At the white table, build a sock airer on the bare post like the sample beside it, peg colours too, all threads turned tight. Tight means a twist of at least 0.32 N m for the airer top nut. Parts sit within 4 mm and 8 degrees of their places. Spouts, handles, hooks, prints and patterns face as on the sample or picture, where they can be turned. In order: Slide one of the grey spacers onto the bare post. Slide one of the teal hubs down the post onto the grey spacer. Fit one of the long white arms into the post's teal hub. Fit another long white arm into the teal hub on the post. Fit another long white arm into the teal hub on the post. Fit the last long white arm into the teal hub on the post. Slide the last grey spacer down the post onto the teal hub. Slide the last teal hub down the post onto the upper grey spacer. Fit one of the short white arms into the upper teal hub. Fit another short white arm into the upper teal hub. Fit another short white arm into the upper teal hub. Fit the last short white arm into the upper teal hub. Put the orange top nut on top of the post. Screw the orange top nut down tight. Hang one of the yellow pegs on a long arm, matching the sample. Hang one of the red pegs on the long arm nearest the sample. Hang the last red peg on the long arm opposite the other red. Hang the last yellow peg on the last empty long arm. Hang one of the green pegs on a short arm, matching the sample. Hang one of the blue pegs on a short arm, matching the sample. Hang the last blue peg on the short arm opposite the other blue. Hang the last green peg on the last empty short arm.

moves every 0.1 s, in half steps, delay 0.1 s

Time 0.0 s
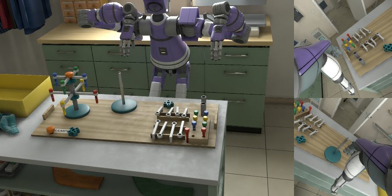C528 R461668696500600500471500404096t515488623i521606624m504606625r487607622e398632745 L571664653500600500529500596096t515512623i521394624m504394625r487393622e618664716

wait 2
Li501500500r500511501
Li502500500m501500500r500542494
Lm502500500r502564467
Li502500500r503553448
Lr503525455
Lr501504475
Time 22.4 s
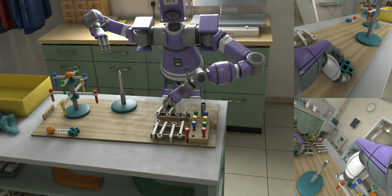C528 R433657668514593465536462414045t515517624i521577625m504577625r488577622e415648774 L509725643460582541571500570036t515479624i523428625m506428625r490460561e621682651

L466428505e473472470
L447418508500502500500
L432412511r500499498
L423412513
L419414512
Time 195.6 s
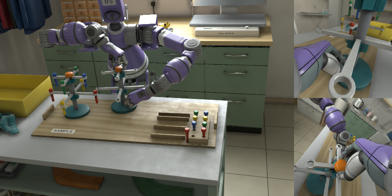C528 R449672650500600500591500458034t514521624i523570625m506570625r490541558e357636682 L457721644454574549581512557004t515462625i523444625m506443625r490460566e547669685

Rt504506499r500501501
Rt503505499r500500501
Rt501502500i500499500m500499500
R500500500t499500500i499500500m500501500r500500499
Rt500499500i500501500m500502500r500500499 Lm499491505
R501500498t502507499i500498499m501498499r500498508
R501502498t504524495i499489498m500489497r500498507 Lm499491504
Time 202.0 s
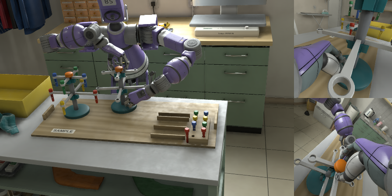C528 R449672649500600500599500490046t515516624i524577625m506577625r490540566e360644678 L457721644454574549581513557003t515462625i523444625m506444626r490460566e547670685

R501502498500394500500e581516468 Lm499494503
R502502497500396500500
R502502497500396500500t500502500i500497500m500497500e601490478
R501504498499396502500t500505500i500495500m500495500e600466490 Le498506499
R500502497499402502500i500495500
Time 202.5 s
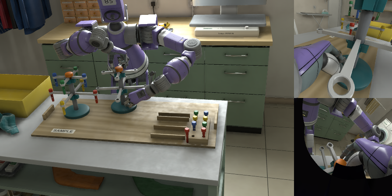C528 R449672649501600501568499574045t515516624i524576625m506576625r490540566e381649670 L457721644454574549581513557004t515462625i523444625m506443625r490460566e547669685

R500500497499438502500t500504500i500495500m500496500
R500504497499482502500t500501500i499500500m501500500
R498504496498534503500t501516497i499493499m500493498r500501499e462494504
R498504496498574503500t502531490i498485496m499486495r500500497
R500502497499594502500t504539485i498480494m499482493 Lm499495504
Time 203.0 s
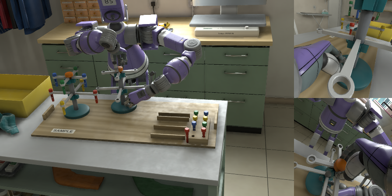C528 R449673650501600500537500593036t515521624i523572625m507571625r490540565e391645670 L457721644454574549581513557004t515462625i523444625m506443625r490460566e547670685

R500502497500598500500t504534488i498482495m499485494r500500497e397500521
R501500498501600498500t504531489m500485495r500500497 Lm499495504
R501500498501598498500t504524493i499487497m500489497e409480535
R501502498501596498500t503516496i499491498m500493498r500500497
R501502498500590500500t503513498i499493499m500495499
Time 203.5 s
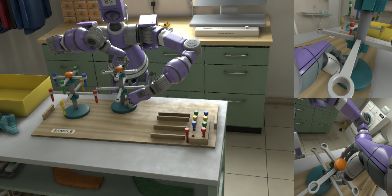C528 R449673649500600500595500532032t514522624i524570625m506569625r490540561e367643675 L457721644454574549581513557003t515462625i523444625m506444625r490460566e547670685

R501500498500560497500t503511498i499494499m500496499r500501497e465468527 Lm500494504
Rt503509498i499496499m500498499
R501502498t503508499
Rr500501499
Rm500498500
